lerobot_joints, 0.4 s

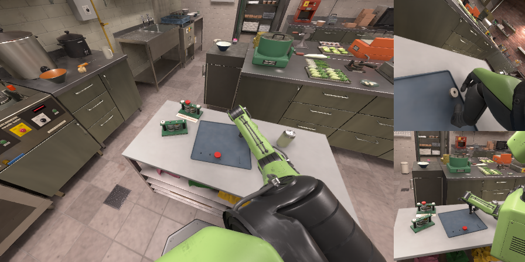R joints 18 40 78 -105 79, 423 -546 12, -17 2 -98, -14 -99 0, 19, tips 16 23 107, 17 72 108, 7 43 74, -10 40 66. Torso joints 578. Head -28 49. Camera 119 -38 633, 58 -31 -75, -48 -88 0
{"j1.pos": 17.7, "j2.pos": 40.3, "j3.pos": 78.5, "j4.pos": -105.1, "j5.pos": 78.7, "grip.pos": 20, "thumb_x.pos": 16.3, "thumb_y.pos": 23.1, "thumb_z.pos": 106.7, "index_x.pos": 16.9, "index_y.pos": 71.5, "index_z.pos": 107.9, "middle_x.pos": 6.5, "middle_y.pos": 43.5, "middle_z.pos": 74.0, "ring_x.pos": -10.2, "ring_y.pos": 40.5, "ring_z.pos": 66.1, "t1.pos": 577.6, "pan.pos": -28.4, "tilt.pos": 48.5}

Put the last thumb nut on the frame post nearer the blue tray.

{"j1.pos": 16.4, "j2.pos": 40.1, "j3.pos": 79.3, "j4.pos": -102.1, "j5.pos": 75.7, "grip.pos": 20, "thumb_x.pos": 15.8, "thumb_y.pos": 23.1, "thumb_z.pos": 106.7, "index_x.pos": 17.4, "index_y.pos": 72.3, "index_z.pos": 108.1, "middle_x.pos": 6.5, "middle_y.pos": 43.5, "middle_z.pos": 74.1, "ring_x.pos": -10.3, "ring_y.pos": 40.4, "ring_z.pos": 66.2, "t1.pos": 577.6, "pan.pos": -28.3, "tilt.pos": 48.5}
